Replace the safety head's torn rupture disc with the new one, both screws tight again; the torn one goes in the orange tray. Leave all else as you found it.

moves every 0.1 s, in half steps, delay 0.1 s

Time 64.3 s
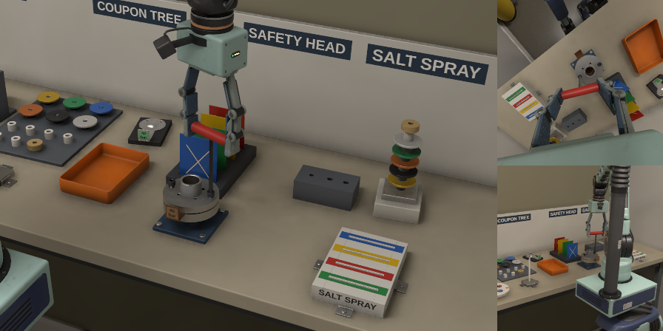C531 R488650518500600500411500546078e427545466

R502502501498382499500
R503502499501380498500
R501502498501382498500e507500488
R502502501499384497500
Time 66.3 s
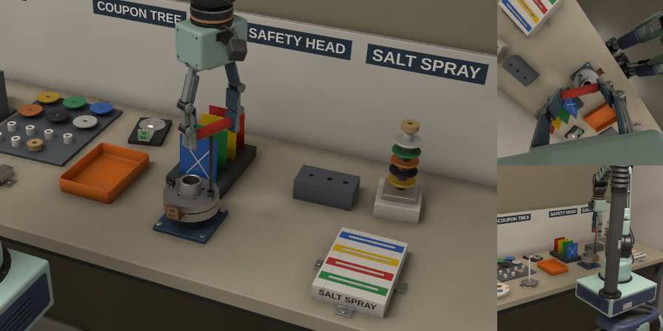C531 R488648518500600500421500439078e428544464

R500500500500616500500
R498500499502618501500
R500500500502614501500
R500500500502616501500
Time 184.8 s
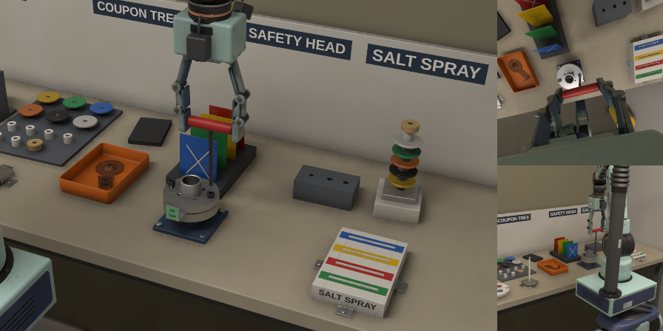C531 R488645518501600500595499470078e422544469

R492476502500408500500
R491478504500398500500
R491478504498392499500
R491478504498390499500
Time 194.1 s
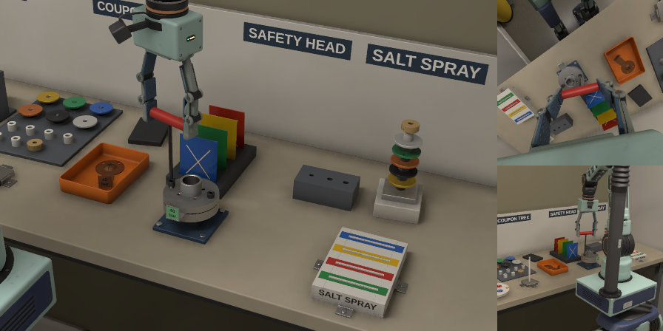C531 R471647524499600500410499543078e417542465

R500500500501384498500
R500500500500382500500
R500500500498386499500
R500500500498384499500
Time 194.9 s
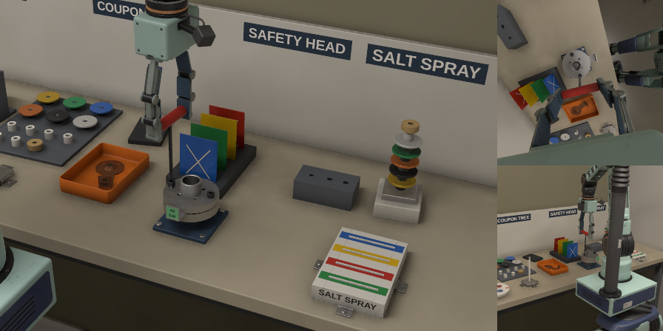C531 R471647525500600500465500406078e418542464

R500500500498392499500
R500500500500432500500
R500502500500476500500
R500504500
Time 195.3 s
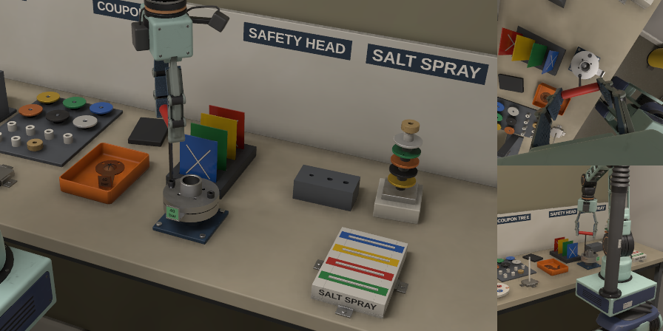C531 R471647525500600500537500407078e418542464

R500506500
R500508500
R500510500
hold
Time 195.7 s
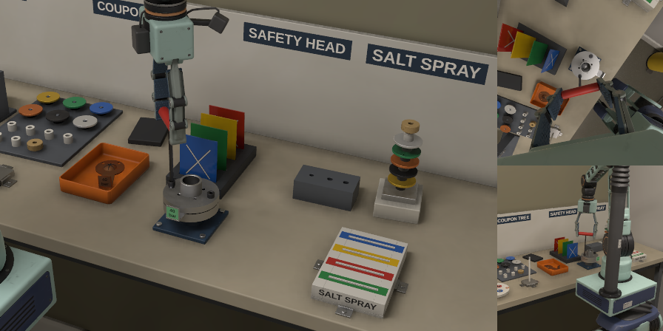C531 R471648525501600500538500408078e418542464

hold
hold
R500500500500548500500
R500500500502598501500
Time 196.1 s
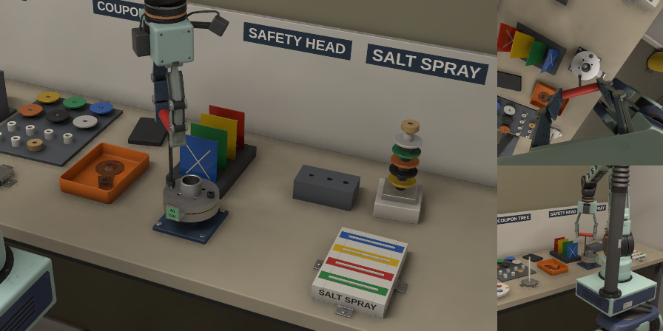C531 R471649525500600500538500407078e419542464

R500500500502616501500
R502500501502616501500
R502500501502616501500
R502500501502620501500
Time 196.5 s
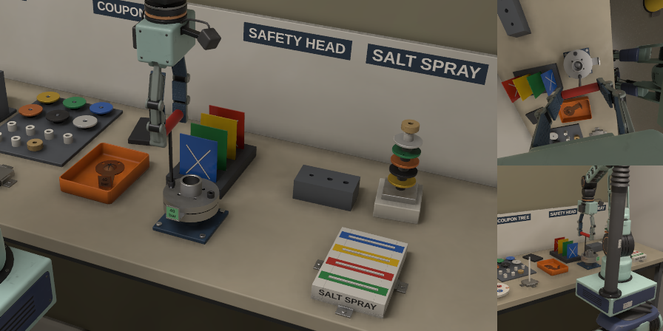C531 R471649524500600500461500408078e418542465

R502500501500618500500
R502500501500616500500
R500500500502616501500
R501500498503618499500
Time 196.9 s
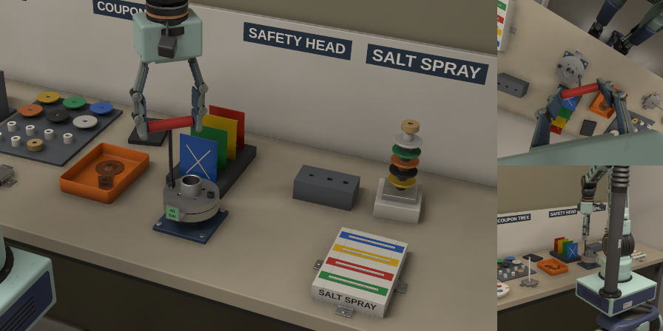C531 R471649525499600499404499474078e418542466

R500500500500618500500
R502500501500616500500
R500500500500618500500
R501500498502618501500
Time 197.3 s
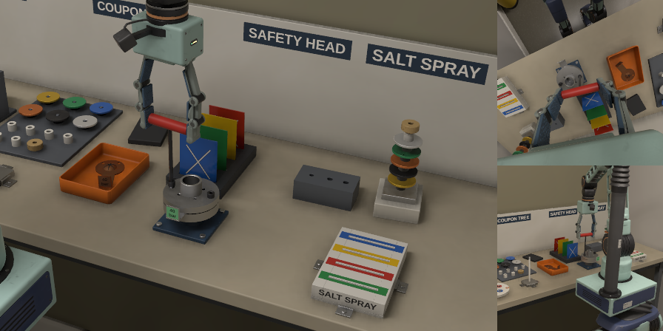C531 R471649525499600500426500567078e418542466

R501500498502618501500
R500500500500618500500
R500500500500616500500
R500500500500614500500
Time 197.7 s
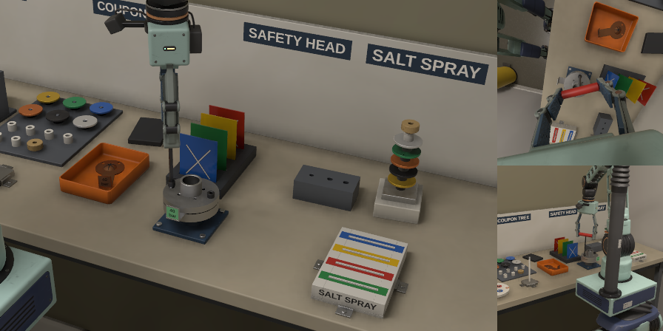C531 R471649525500600500506500600078e417542466

R501500498502618501500
R500500500500616500500
R500500500500616500500
R500500500500616500500
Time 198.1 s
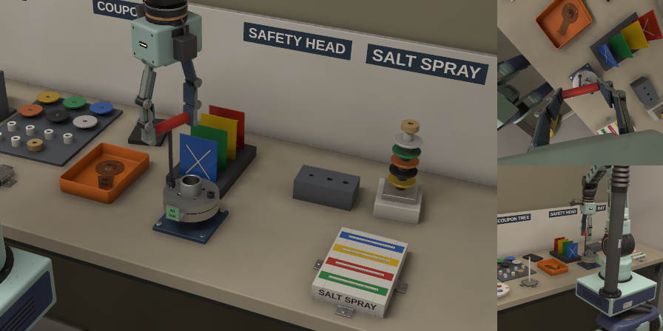C531 R471649524500600501574499567078e417542466

R500500500502618501500
R500500500500606500500
R500496500500564500500
R500492500500518500500
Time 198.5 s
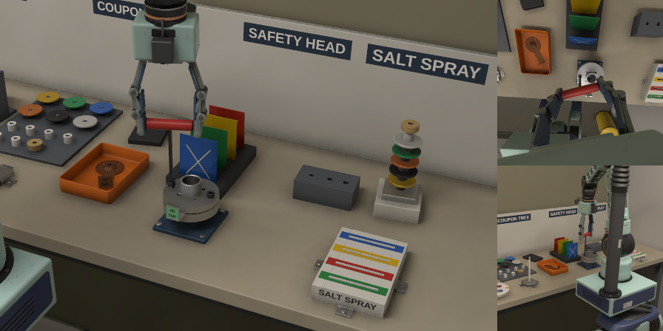C531 R471650525500600500598500482078e416542466

R500488500
R500488500501490498500
R500494500500452500500
R500498500500408500500
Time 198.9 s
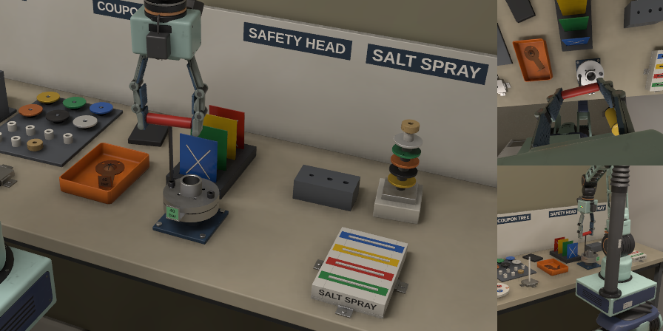C531 R471647524501600500599499488078e416542465

R500500500500388500500
R500500500498384499500
R500500500498384499500
R500500500498386499500
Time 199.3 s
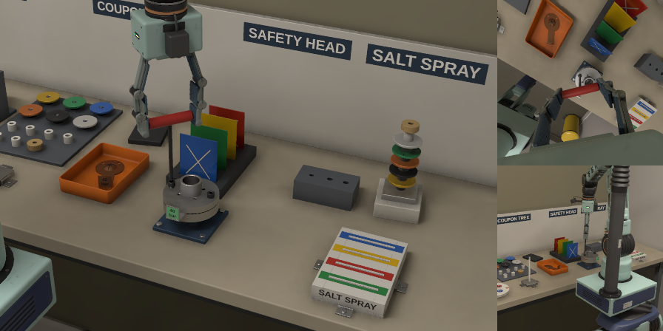C531 R471647525500600500576500565078e416542465

R500500500500382500500
R500500500500382500500
R500500500500384500500
R500500500500384500500
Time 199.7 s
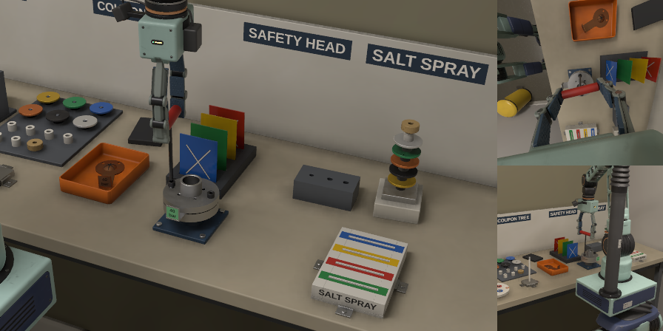C531 R471647524500600501497499600078e417542465

R500500500498384499500
R500500500499382497500
R500498500501382498500
R500498500500384500500
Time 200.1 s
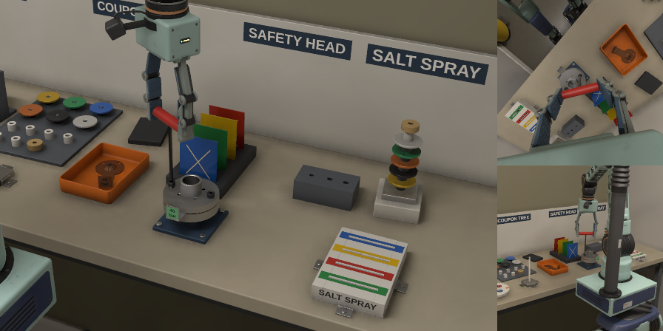C531 R471647525500600500421500561078e417542464

R502500501498386499500
R500500500498384499500
R500500500498384499500
R500500500500386500500
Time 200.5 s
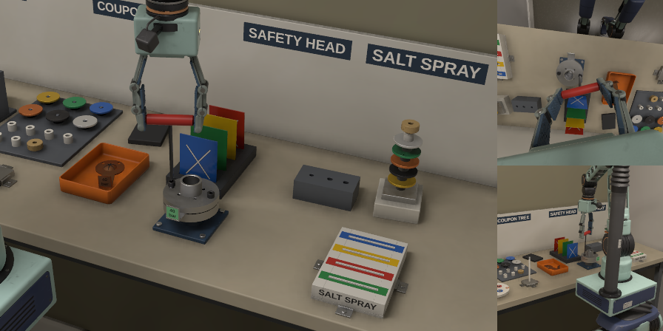C531 R471647525500600500401500488078e418542465

R500500500500384500500
R500500500501382498500
R500500500499382497500
R498500499499382497500
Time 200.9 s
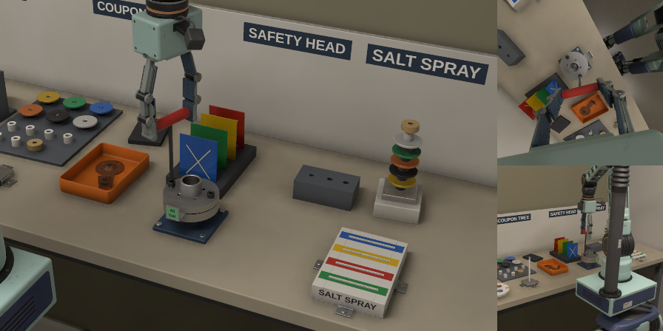C531 R471647525500600500455500411078e418542464

R498500499500386500500
R500498500500392500500
R500500500500432500500
R500502500
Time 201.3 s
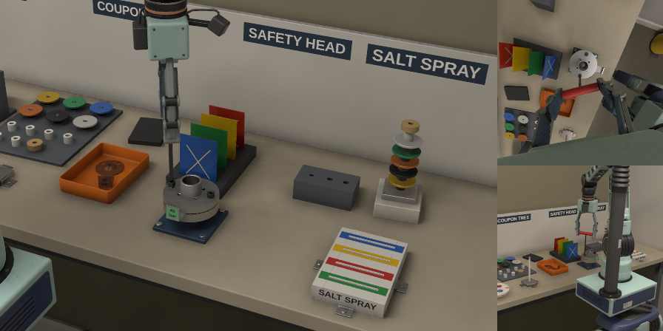C531 R471647525500600500534500406078e418542464

R500504500500496500500
R500506500
R500508500
R500510500
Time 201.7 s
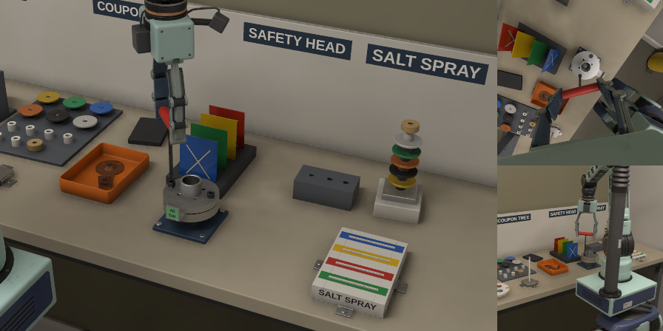C531 R471648525500600500538500408078e418542464

hold
hold
hold
R500500500500550500500
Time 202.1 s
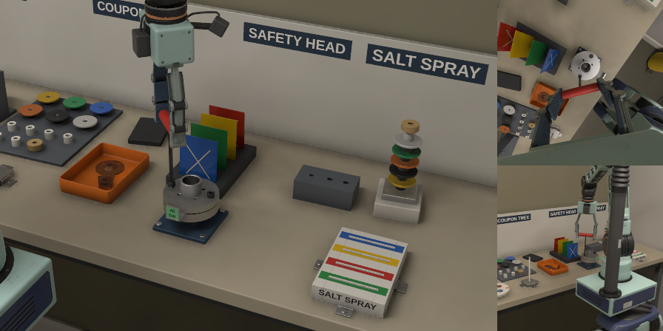C531 R471649525500600500538500408078e418542465

R500500500500598500500
R502500501500616500500
R502500501502616501500
R502500501502616501500
